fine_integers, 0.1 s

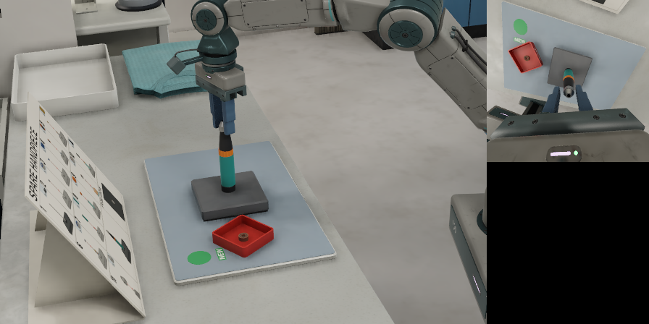R 634 -63 185, -1 0 -100, 56 -83 0, 30. Base. Camera 530 1363 852, 4 -88 -47, -100 -2 -5
63354,-6330,18524,-30013,-9267,169,3040,0,0,0

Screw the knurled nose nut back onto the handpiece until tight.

63303,-6351,18597,-26464,-16869,62,3040,3,1,-2
